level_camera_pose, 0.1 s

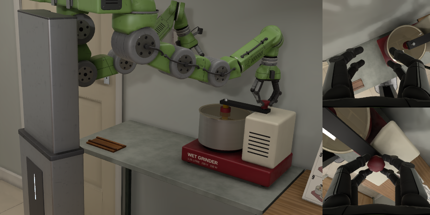R 427 478 1657, 1 100 0, 99 0 11, 24, tips 21 -19 146, 18 21 147, -18 17 147, -18 -17 146. L 159 384 1883, 37 91 21, 49 0 -87, 58, tips 19 37 146, 18 -38 147, -18 -37 147, -18 37 147. Base. Camera 784, 1 30 95, 100 -3 0
R607619664501600500599500511024t500500500i500500500m500500500r500500500 L540596721537591521549500413058t500500500i500500500m500500500r500500500 B500500500

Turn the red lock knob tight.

R607619665500600500599500513027t500497500i500502499m500503499r500496500 Lt500501500
